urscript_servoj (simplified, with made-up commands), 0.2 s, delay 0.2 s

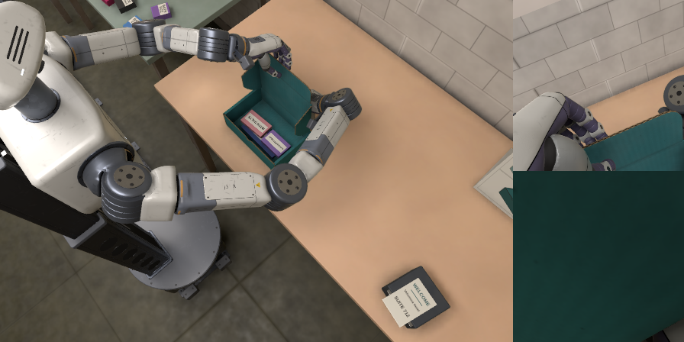R joints 62 32 -69 52 -65 77 99, 597 -184 856, -14 14 -98, -1 99 14, 55, tips 15 12 124, 21 82 125, 4 82 125, -13 83 122, -27 85 110. L joints 62 1 -60 100 17 -91 75, 568 -140 1087, 22 -34 -91, -97 -1 -23, 15, tips 15 -31 125, 21 -61 125, 4 -61 125, -13 -62 122, -27 -65 109. Torso joints 729. Camera 140 -618 1933, 20 33 -92, 75 -66 -7
right: servoj([1.0787, 0.5633, -1.2034, 0.9115, -1.1379, 1.3436, 1.7333])
right: rq_move(108)
right: set_thumb([0.015, 0.012, 0.124])
right: set_index([0.021, 0.082, 0.125])
right: set_middle([0.004, 0.082, 0.125])
right: set_ring([-0.013, 0.083, 0.122])
right: set_little([-0.027, 0.085, 0.110])
left: servoj([1.0872, 0.0197, -1.0422, 1.7442, 0.2896, -1.5797, 1.3141])
left: rq_move(215)
left: set_thumb([0.015, -0.031, 0.125])
left: set_index([0.021, -0.061, 0.125])
left: set_middle([0.004, -0.061, 0.125])
left: set_ring([-0.013, -0.062, 0.122])
left: set_little([-0.027, -0.065, 0.109])
set_torso([0.729])

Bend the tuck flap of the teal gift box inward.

right: set_ring([-0.012, 0.083, 0.122])
left: rq_move(255)
left: set_thumb([0.015, -0.039, 0.125])
left: set_index([0.021, -0.052, 0.126])
left: set_middle([0.004, -0.053, 0.125])
left: set_ring([-0.013, -0.053, 0.122])
left: set_little([-0.027, -0.055, 0.109])
